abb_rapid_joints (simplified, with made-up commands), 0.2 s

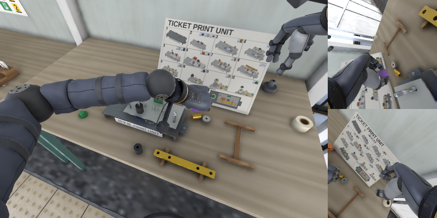R joints 115 69 -85 121 81 -89 56, 485 -297 1135, 0 0 -100, 100 -9 0, 36, tips 15 21 125, 23 72 125, 6 73 125, -10 40 66, -21 39 59. L joints 76 19 -83 107 58 -51 -21, 499 -122 945, 54 -11 -84, 20 98 0, 11, tips 15 -29 124, 15 -65 125, 7 -45 63, -10 -43 57, -22 -42 52. Torso joints 666. Base. Head 0 50. Camera 139 -11 1375, 64 1 -77, 0 -100 -1
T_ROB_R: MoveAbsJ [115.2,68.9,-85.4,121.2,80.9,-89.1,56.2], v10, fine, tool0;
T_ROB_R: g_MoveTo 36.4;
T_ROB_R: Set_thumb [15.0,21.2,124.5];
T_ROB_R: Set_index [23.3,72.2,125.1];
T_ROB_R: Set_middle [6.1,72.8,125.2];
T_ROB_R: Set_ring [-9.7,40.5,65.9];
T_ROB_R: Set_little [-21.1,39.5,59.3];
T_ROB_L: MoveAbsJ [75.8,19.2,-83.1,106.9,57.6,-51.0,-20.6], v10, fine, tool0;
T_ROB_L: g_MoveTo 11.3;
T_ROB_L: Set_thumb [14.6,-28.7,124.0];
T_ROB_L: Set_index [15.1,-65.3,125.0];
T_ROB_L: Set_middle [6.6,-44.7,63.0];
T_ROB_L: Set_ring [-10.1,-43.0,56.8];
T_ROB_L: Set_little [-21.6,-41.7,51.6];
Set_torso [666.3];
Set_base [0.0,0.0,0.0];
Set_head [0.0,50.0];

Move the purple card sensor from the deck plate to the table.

T_ROB_R: g_MoveTo 36.7;
T_ROB_R: Set_thumb [14.8,20.5,124.4];
T_ROB_R: Set_middle [6.0,72.8,125.1];
T_ROB_R: Set_ring [-9.8,40.2,66.0];
T_ROB_R: Set_little [-20.8,39.5,59.5];
T_ROB_L: MoveAbsJ [70.8,17.9,-85.1,113.7,36.2,-53.8,-10.5], v150, fine, tool0;
T_ROB_L: g_MoveTo 0.0;
T_ROB_L: Set_thumb [15.0,-36.2,122.1];
T_ROB_L: Set_index [16.1,-58.1,123.1];
T_ROB_L: Set_middle [6.6,-44.7,62.9];
T_ROB_L: Set_ring [-10.2,-43.1,56.8];
T_ROB_L: Set_little [-21.2,-41.7,51.7];
Set_base [-0.1,0.2,0.0];
